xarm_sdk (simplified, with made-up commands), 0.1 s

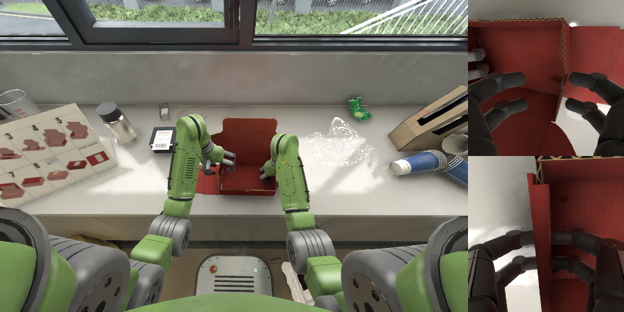R 468 -160 10, 1 0 -100, 2 100 0, 5, tips 18 -11 128, 18 10 126, -18 11 127, -18 -11 128. L 470 55 96, 0 -32 -95, 2 95 -32, 48, tips 19 33 132, 18 -31 130, -18 -31 130, -18 33 132. Base. Head 1 56. Camera 101 2 741, 56 1 -83, 2 -100 0
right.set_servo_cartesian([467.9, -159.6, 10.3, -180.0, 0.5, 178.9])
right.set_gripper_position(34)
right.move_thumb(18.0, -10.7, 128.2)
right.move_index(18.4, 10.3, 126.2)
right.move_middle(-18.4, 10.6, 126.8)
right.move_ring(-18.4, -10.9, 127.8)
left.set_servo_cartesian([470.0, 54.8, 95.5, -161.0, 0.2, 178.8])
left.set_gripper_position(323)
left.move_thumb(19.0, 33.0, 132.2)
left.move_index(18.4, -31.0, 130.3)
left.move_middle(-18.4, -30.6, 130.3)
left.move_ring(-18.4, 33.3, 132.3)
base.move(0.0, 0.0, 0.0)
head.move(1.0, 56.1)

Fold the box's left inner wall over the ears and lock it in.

right.set_servo_cartesian([467.2, -160.6, 3.4, -180.1, 0.2, 178.7])
right.set_gripper_position(0)
right.move_thumb(18.3, 5.3, 117.0)
right.move_index(18.4, -11.9, 111.9)
right.move_middle(-18.4, -12.7, 111.4)
right.move_ring(-18.4, 13.3, 110.3)
left.set_servo_cartesian([470.7, 115.2, 89.7, -166.0, -0.5, 179.3])
left.set_gripper_position(319)
left.move_thumb(19.0, 31.9, 131.1)
left.move_index(18.4, -30.9, 130.1)
left.move_middle(-18.4, -30.9, 130.2)
left.move_ring(-18.4, 31.2, 131.2)
base.move(0.1, -0.1, 0.0)
